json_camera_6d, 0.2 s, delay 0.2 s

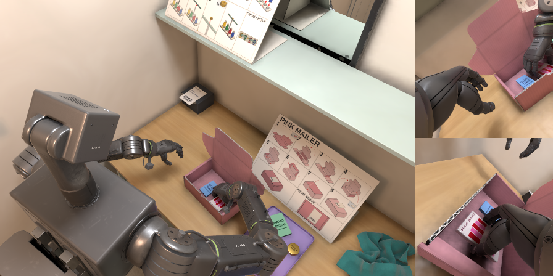R 54 250 1338, 0 65 76, -65 -58 49, 52, tips 12 6 104, 18 71 105, 3 71 105, -11 70 102, -23 68 91. L -125 82 1306, 30 58 76, -78 61 -15, 36, tips 12 -15 105, 18 -63 105, 3 -64 105, -10 -64 102, -23 -66 91. Base. Camera 2052, 0 -64 -77
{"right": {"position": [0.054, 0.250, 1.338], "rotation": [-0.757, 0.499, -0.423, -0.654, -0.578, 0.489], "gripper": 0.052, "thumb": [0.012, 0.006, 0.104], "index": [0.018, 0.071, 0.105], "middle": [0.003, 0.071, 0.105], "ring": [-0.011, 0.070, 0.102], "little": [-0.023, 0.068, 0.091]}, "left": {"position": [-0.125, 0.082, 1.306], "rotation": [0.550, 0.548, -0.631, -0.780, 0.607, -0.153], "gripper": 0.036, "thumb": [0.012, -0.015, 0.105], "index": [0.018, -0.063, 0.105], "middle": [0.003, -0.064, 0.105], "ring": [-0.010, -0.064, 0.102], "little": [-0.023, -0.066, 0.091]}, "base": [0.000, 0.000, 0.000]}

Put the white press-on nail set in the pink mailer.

{"right": {"position": [0.055, 0.250, 1.338], "rotation": [-0.757, 0.500, -0.421, -0.653, -0.578, 0.489], "gripper": 0.050, "thumb": [0.012, 0.006, 0.104], "index": [0.018, 0.071, 0.106], "middle": [0.003, 0.071, 0.106], "ring": [-0.011, 0.071, 0.103], "little": [-0.023, 0.068, 0.091]}, "left": {"position": [-0.125, 0.082, 1.306], "rotation": [0.550, 0.548, -0.631, -0.780, 0.607, -0.153], "gripper": 0.035, "thumb": [0.012, -0.015, 0.105], "index": [0.018, -0.063, 0.105], "middle": [0.003, -0.064, 0.105], "ring": [-0.010, -0.064, 0.102], "little": [-0.023, -0.066, 0.091]}, "base": [0.000, 0.000, 0.000]}
